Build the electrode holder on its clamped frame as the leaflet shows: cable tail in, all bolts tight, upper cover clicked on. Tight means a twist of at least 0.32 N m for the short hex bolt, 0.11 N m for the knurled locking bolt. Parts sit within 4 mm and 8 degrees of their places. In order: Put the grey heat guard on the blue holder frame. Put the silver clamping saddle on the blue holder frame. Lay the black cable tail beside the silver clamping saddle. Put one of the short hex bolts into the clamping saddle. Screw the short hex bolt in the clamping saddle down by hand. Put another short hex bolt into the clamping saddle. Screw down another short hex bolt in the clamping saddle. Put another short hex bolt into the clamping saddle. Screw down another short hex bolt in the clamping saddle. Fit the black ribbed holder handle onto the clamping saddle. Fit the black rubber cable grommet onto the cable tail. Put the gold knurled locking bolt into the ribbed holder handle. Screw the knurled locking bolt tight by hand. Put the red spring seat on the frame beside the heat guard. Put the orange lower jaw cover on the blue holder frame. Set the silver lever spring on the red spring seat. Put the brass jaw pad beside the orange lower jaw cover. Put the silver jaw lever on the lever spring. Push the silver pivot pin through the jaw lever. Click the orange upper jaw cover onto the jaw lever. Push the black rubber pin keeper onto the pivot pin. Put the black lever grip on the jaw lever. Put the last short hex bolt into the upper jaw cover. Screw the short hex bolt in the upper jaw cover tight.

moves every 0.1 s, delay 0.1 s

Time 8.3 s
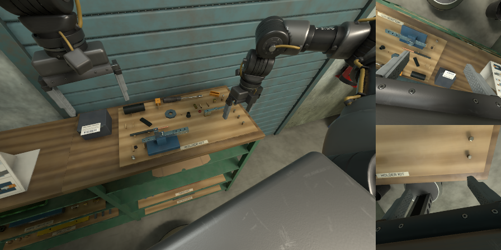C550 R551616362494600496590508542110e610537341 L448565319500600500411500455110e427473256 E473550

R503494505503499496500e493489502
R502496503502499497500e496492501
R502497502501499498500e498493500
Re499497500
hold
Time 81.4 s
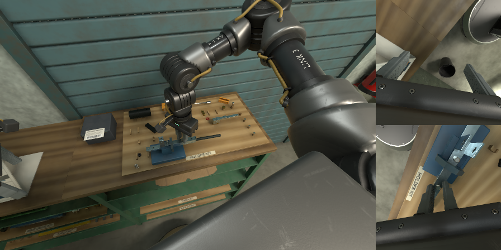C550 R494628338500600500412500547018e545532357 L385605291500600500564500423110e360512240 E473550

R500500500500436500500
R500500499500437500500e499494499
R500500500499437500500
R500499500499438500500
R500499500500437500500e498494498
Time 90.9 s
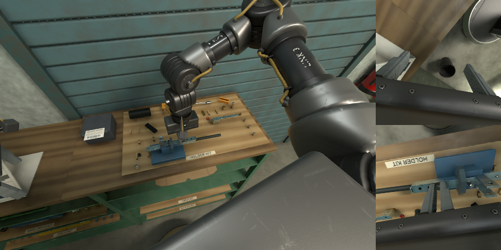C550 R494629338500600500402500480009e545530356 L385605291500600500564500423110e360512240 E473550

R500500500500563499500
R500500500500563499500
R500500500500563500500
R500500500500564500500e502504501
R500500500500563500500
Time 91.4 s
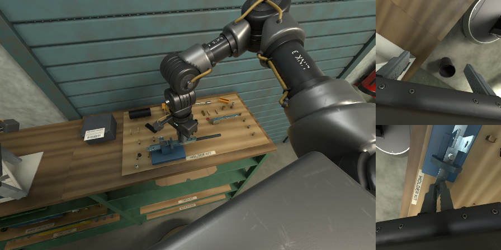C550 R494629338500600500445500583009e546533357 L385605291500600500564500423110e360512240 E473550

R500500500500563500500
R500500500500563500500e502503501
R500500500500564500500
R500500500500559500500
R500500500500539500500
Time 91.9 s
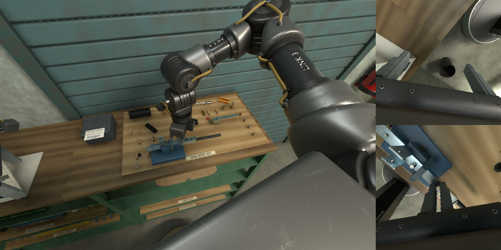C550 R494629338500600500538500592009e546535357 L385605291500600500564500423110e360512239 E473550

R500500500500517500500
hold
hold
hold
R500500500500499500510
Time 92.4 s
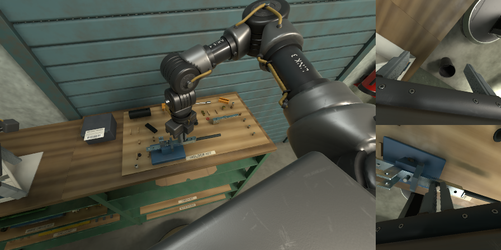C550 R494629338500600500568500573009e546536358 L385605291500600500564500423110e360512240 E473550

R500500500500499500509
hold
hold
hold
hold
R501500500500487500500
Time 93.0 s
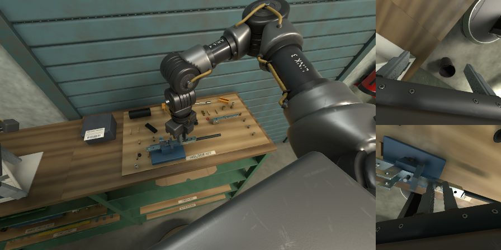C550 R494629338500600500568500574018e546536358 L385605291500600500564500423110e360512240 E473550

R501500500500464500500
R500500500500445500500e499493499
R500500500500439500500
R500500499500437500500
R500500499500436500500
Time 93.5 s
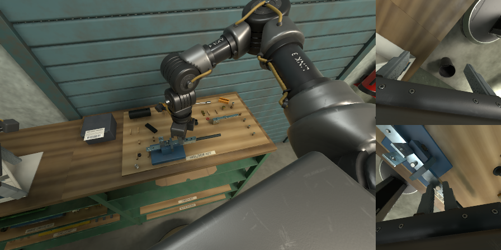C550 R494629338500600500512500599018e546534357 L385605291500600500564500423110e360512239 E473550

R500499500500436500500e499494499
R500499501500436500500
R500500500500437500500
R500500500500436500500e497494498
R500500500500437500500
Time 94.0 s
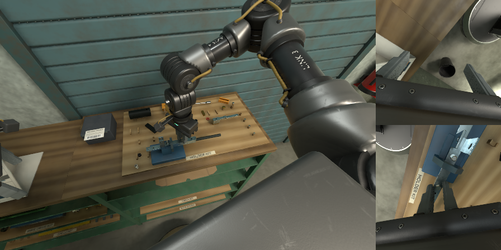C550 R494629338500600500412500547018e545532357 L385605291500600500564500423110e360512240 E473550

R500499500500437500500
R501500499500437500500e500494499
R500500500500437500500
R500500500500437500500
R500500500500437500500
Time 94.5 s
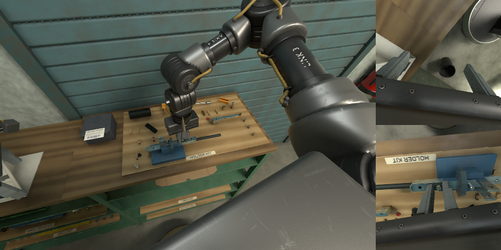C550 R495629338500600500412500452018e544530356 L385605291500600500564500423110e360512240 E473550

R500500500500437500500e498493498
R500500500499436500500
R500499500499437500500
R500499500500437500500
R500500500500437501500e498494498
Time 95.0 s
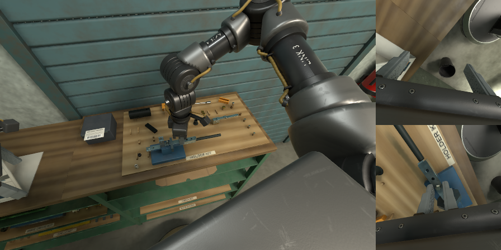C550 R494629338501600499502499400018e543527355 L385605291500600500564500423110e360512240 E473550

R500500500500437500500
R501500500500436500500
R500500499500436500500
R500500500500450500482e498495498
R500500500500474500500
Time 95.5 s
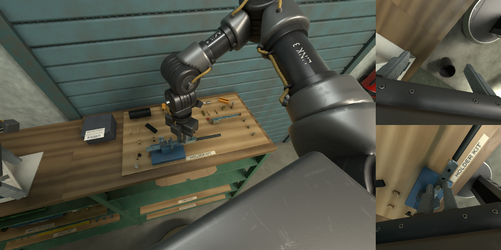C550 R495629338500600500590500456018e543525355 L385606291500600500564500423110e360512240 E473550

R500500500500492500500
hold
hold
hold
R500500500500513500500
R500500500500536500500
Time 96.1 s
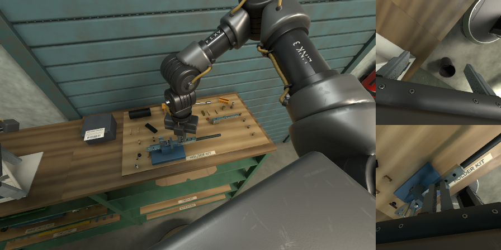C550 R494629338500600500597500477009e542524354 L385605291500600500564500423110e360512240 E473550

R500500500500554500500
R500500500500562500500e503504502
R500500500500563500500
R500500500500563500500
R500500500500563500500e503505502
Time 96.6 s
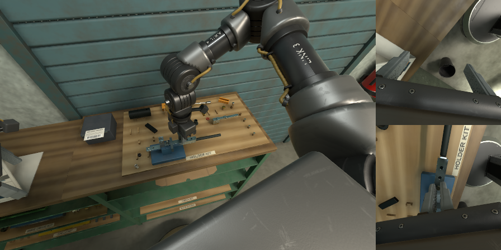C550 R494629338500600500549500413009e543526355 L385605291500600500564500423110e360512240 E473550

R500500500500563500500
R500500500501563500500
R500500500501564500500e501504501
R500500500500562500500
R500500500500563500500
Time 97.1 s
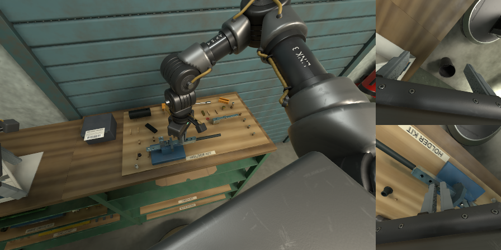C550 R494629338500600500436500423009e544529356 L385605291500600500564500423110e360512240 E473550

R500500500500563500500e501504501
R500500500500563500500
R500500500500562500500
R500500500500563499500e500504501
R500500500500563499500
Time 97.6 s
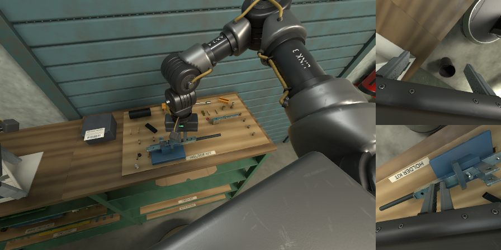C550 R494629338500600500400500510009e545532357 L385605291500600500564500423110e360512240 E473550

R500500500500564500500
R501500500500563500500e502504501
R501500500500563500500
R501500500500563499500
R500500499500485500500
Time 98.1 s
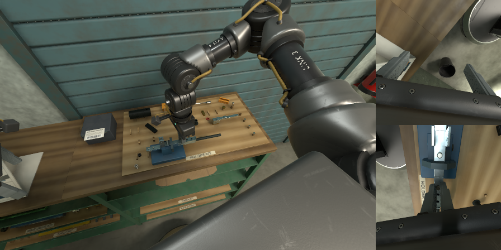C550 R495629338500600500472500596010e546534357 L385605291500600500564500423110e360512240 E473550

hold
hold
hold
hold
R500500500500500500510
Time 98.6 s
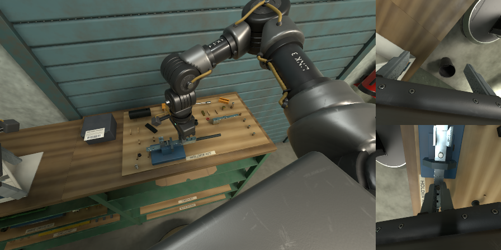C550 R494629338500600500450500587009e546534357 L385605291500600500564500423110e360512240 E473550

Re499495499
hold
hold
hold
hold
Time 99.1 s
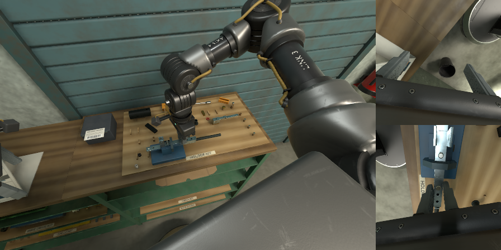C550 R494629338500600500450500587019e546533357 L385605291500600500564500423110e360512240 E473550

R502489501
R507480503500497500500
R524482513500490500500
R543494522500481500500
R558503530500476500500
R562506533500474500500
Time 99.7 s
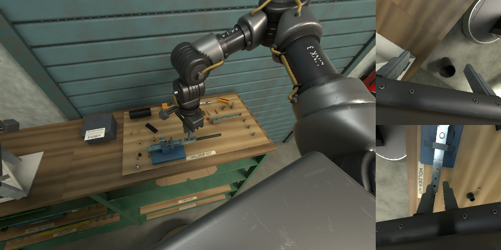C550 R503624343500600500439500579019e558530357 L385606291501600500564500423110e360512240 E473550

R563507534500474500500e566506490
R562505533500473500500e562504485
R561505532500473500500
R561505532500473500500
R563506533501473499500
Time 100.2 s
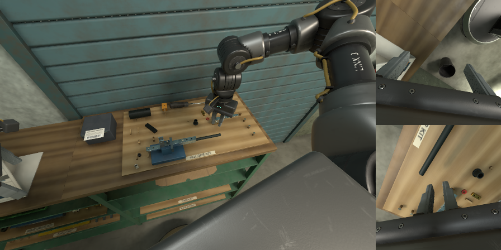C550 R534626359499600499411500545019e589533351 L385605291500600500564500423110e360512240 E473550

R562506533501473500500
R559505532501474500500e534507481
R554504529501476500500e526505484
R543503524501481499500e517503489
R530503516501487499500e509504494
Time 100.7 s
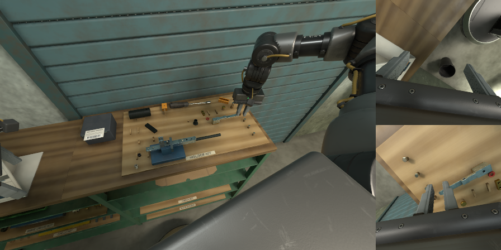C550 R563629374499600499400499502019e609538341 L385605291500600500564500423110e360512239 E473550

R515501509500493499500
hold
hold
R499500500501500500500
hold
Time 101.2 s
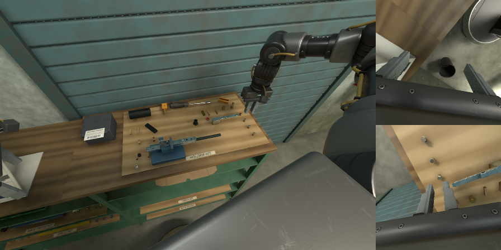C550 R572630379500600499401500490019e612538339 L385605291500600500564500423110e360512239 E473550

hold
R499510501500502500500
R499521501500503500500
R499528501500503499500e497517505
R500528501e499521504
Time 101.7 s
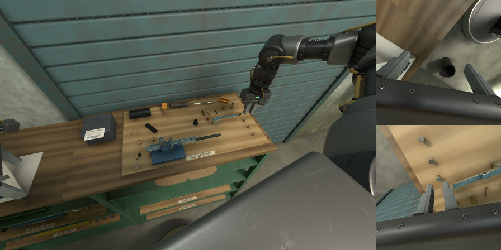C550 R571634379500600500400500492019e611540340 L385605291500600500564500423110e360512240 E473550

R500523500e501518502
R501515500e500511501
R500507500
hold
hold
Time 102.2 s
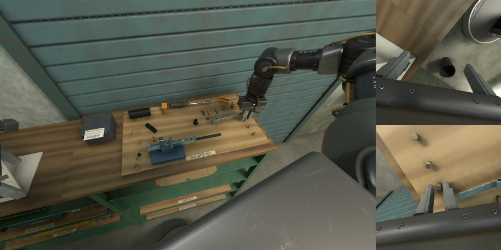C550 R571643379501600500400500493019e610547342 L385605291500600500564500423110e360512239 E473550

R500500499500500500481
hold
R500500500
hold
hold
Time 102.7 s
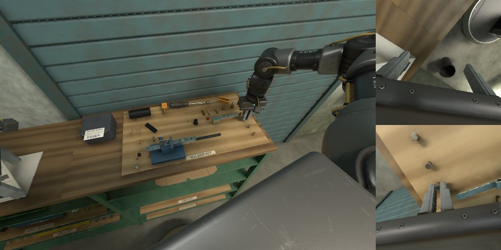C550 R571643379500600500400500493009e610547342 L385605291500600500564500423110e360512239 E473550

hold
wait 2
R498490499501499500500
R494480496500495500500
R482479489500483500500
R469484481500471500500
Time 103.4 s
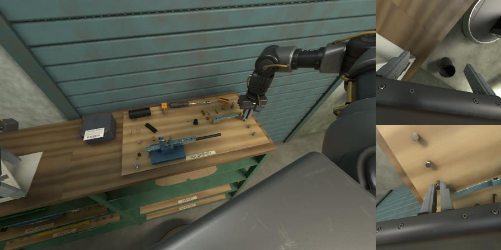C550 R570639378500600500401500488009e611545341 L385605291500600500564500423110e360512239 E473550

R461488477500463500500
R459489477499461500500
R458489476499460500500e477487513
R458489476499460500500e473486514
R458489475500460500500e470486514
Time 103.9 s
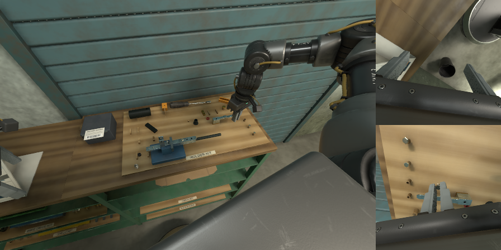C550 R553633368501600500423501437009e604541346 L385605291500600500564500423110e360512239 E473550

R459489475499460500500
R459489476499461500500
R459489476499461500500
R458489475500460500500
R458488475500460500500e457485509
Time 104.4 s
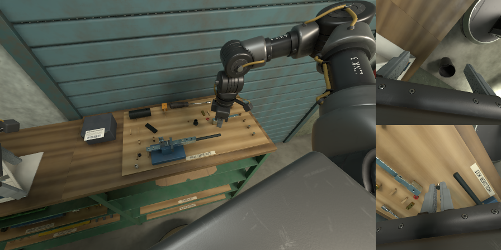C550 R532629356501600500481500402009e587535352 L385606291500600500564500423110e360512240 E473550

R458488476500460500500e456485507
R459489476499461500500e456486505
R460489476499462500500
R463491478499465500500
R473499484500474500500
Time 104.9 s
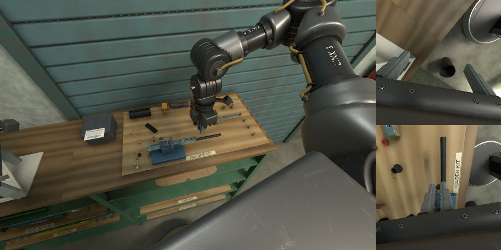C550 R510622343501600501553500415009e561527356 L385605291500600500564500423110e360512240 E473550

R485508491500485500500
R494509497
R499504499500498501500
hold
hold
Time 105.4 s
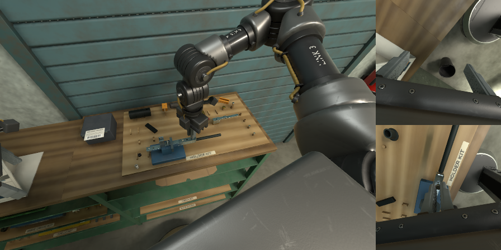C550 R504624340500600501569500428009e556529356 L385605291500600500564500423110e360512239 E473550

hold
R499505500
R500510501499501500500
R500509501
hold
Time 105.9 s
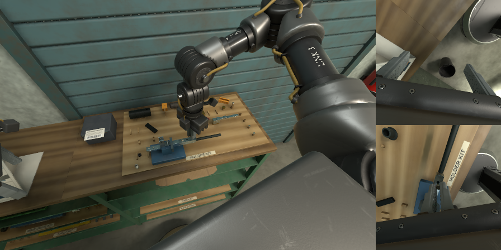C550 R504626340500600500569500427009e556531357 L385605291500600500564500423110e360512240 E473550

hold
hold
R500500499
hold
R501501500
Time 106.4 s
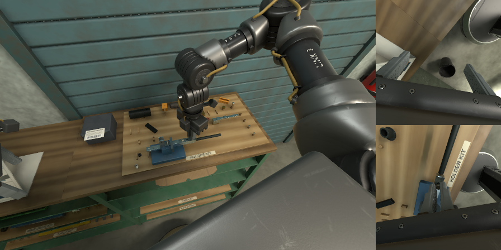C550 R503627340500600500568500427009e556531357 L385605291500600500564500423110e360512240 E473550

R501501500
R500502500
R500503500
R500504500
R500503500
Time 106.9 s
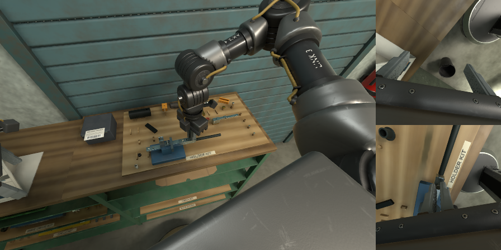C550 R504628340500600500568500427009e555532357 L385605291500600500564500423110e360512240 E473550

R500500500
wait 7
R500501500
R500502500
R500503500
hold
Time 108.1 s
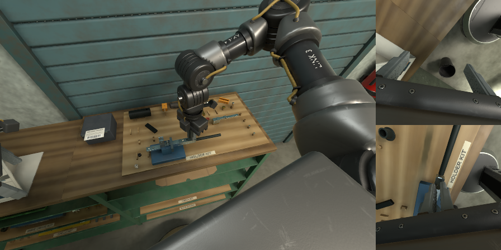C550 R503628340500600500568500427009e555532358 L385605291500600500564500423110e360512240 E473550

R500500500
hold
hold
hold
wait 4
R500501500
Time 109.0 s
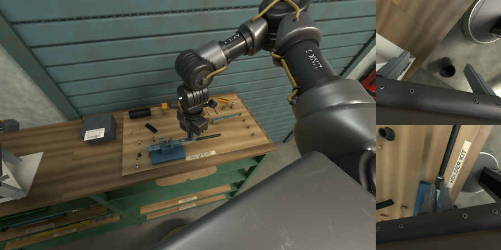C550 R504628340500600500568500427009e555532357 L385605291500600500564500423110e360512240 E473550

hold
R500501499
hold
R499501499
R499501500
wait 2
R500501501
hold
R501501500
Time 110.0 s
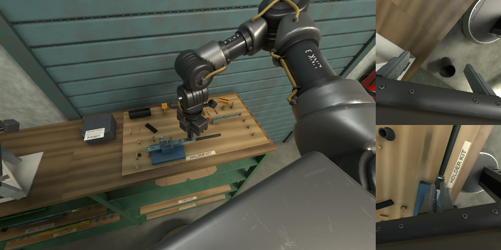C550 R504628340500600500568500427009e556532358 L385605291500600500564500423110e360512240 E473550

hold
R500501500
R500502500
R500503500
hold
R500500500
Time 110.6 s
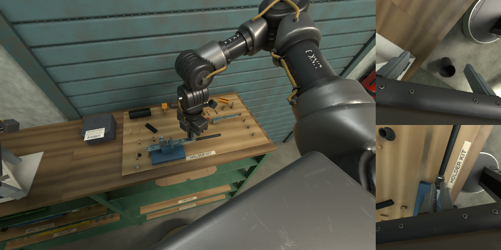C550 R503628340500600500568500427009e555532358 L385605291500600500564500423110e360512240 E473550

hold
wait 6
R500501500
hold
R500501499500499499500
hold
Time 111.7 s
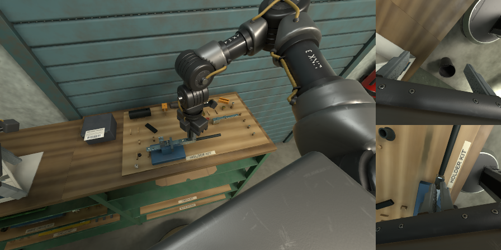C550 R504628340500600500568500427009e555532358 L385605291500600500564500423110e360512240 E473550

R499501499
hold
hold
R499501500
R499501501
hold
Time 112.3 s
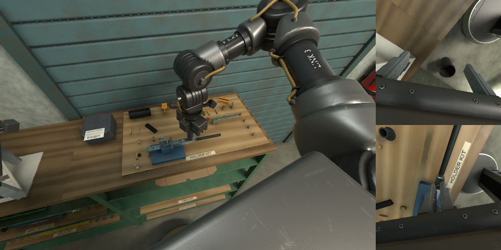C550 R503628340501600500569499428009e554532357 L385605291500600500564500423110e360512240 E473550

hold
R500501502
R501501501
hold
hold
R501501500
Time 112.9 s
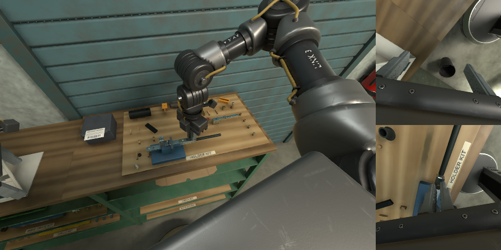C550 R504628340501600500569499428009e555532358 L385605291500600500564500423110e360512240 E473550

R501501499
hold
R500501500500500500500
R500502500
R500503500
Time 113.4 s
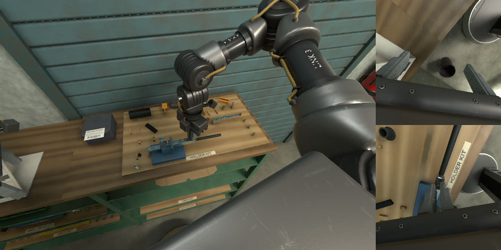C550 R504628340501600500569500428009e555532358 L385605291500600500564500423110e360512240 E473550

hold
R500500500
hold
hold
hold
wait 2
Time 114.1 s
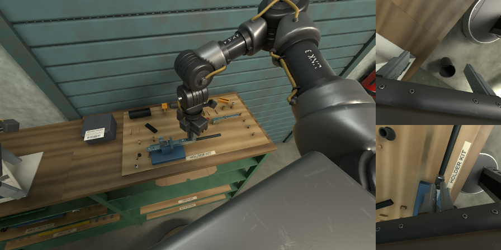C550 R504628340501600500569500428009e555532357 L385605291500600500564500423110e360512240 E473550

R500500500500524500500
R500500500500548500500
R500500500500561500500
R500500500500561500500e500502500
R499500500501562500500
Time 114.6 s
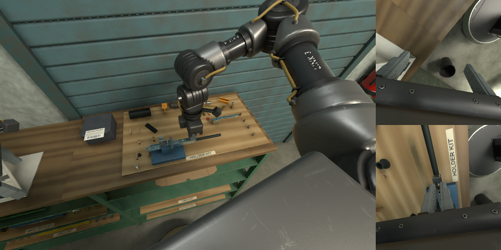C550 R504628340501600500514499401009e556534358 L385605291500600500564500423110e360512239 E473550

R499500500501562500500
R499500500501561500500
R499500500500558501500e501503500
R499500500500546501500
R499500500500532500500e500498500
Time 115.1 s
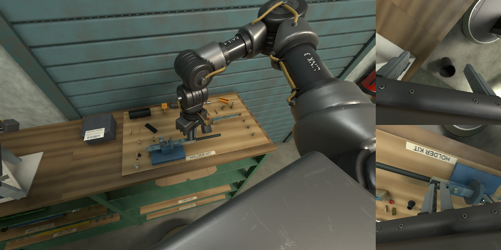C550 R503628340500600500422500437009e556535358 L385605291500600500564500423110e360512239 E473550

R499500500500523500500e497491498
R499500500500521500500
R499500500501520500500e498493499
R499500500501522500500
R500500501500536501500
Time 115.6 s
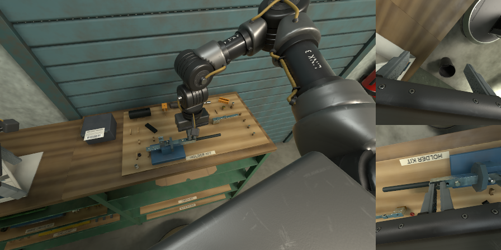C550 R503628340501600500403501477009e555532357 L385605291500600500564500423110e360512240 E473550

R500500501500551501500
R500501501500560500500e500502500
R500501501501561500500
R500501501501562500500
R500501501501562500500
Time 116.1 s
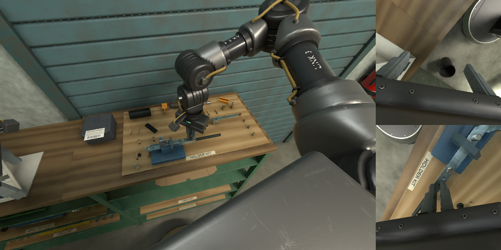C550 R504628341500600500419500559009e556533358 L385605291500600500564500423110e360512240 E473550

R500501501500562500500e499501500
R500501501500562500500
R500501500501562500500
R500501500501562500500e497495499
R500501500500561500500e497491498
